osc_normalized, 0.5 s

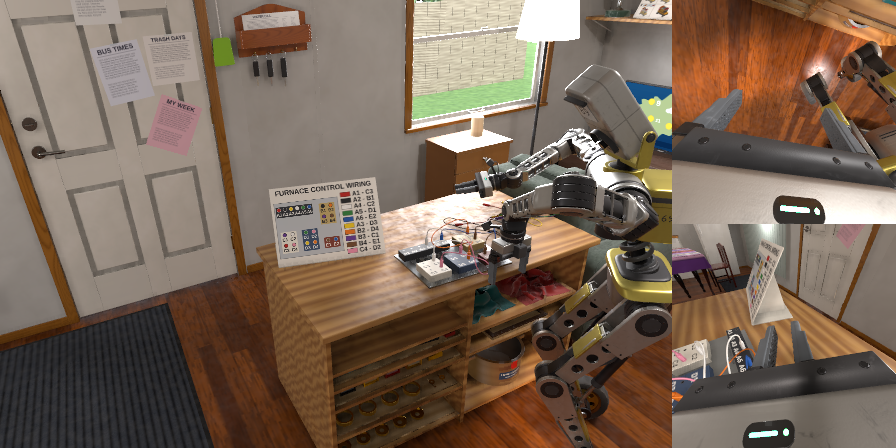R 512 -327 213, 96 17 -21, 22 -95 21, 20. L 331 190 169, 0 0 -100, -72 -70 0, 110. Base. Camera 426 1515 990, 28 -85 -45, -96 -28 -5

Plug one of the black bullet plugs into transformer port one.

[-0.200, -0.183, 0.011, -0.002, 0.269, -0.491, 0.63, 0.000, 0.000, 0.000, 0.000, 0.000, 0.000, -1.00, 0.000, 0.000, 0.000]
